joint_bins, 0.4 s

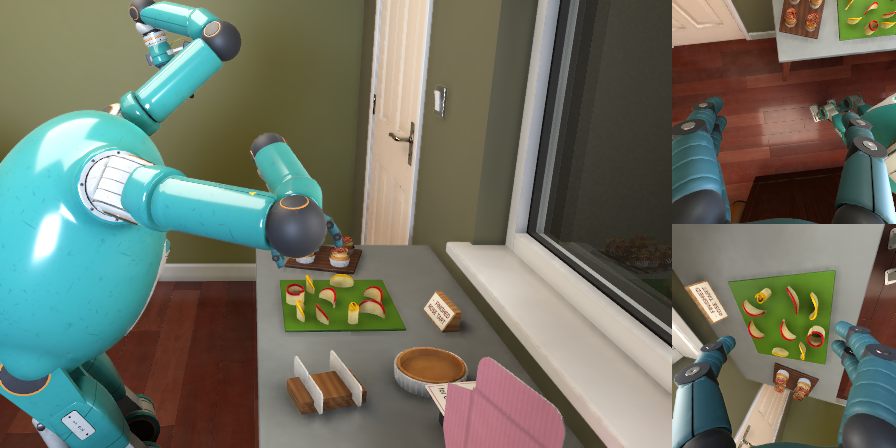R joints 86 72 -46 140 75 -93 -76, 424 -159 175, 39 10 -91, -88 32 -35, 110, tips 0 -64 146, 12 63 147, -12 63 147. L joints 152 24 67 119 52 115 126, 243 429 416, 35 -14 -93, -38 -92 0, 126, tips 0 75 145, 12 -74 147, -12 -74 147. Torso joints 412. Base. Camera 15 -1357 634, 35 89 -30, 94 -35 5

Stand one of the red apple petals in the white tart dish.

122 123 121 110 132 135 99 175 128 134 128 128 117 128 128 117 128 128 128 128 128 128 128 128 255 128 128 128 128 128 128 128 128 128 128 128 128 128
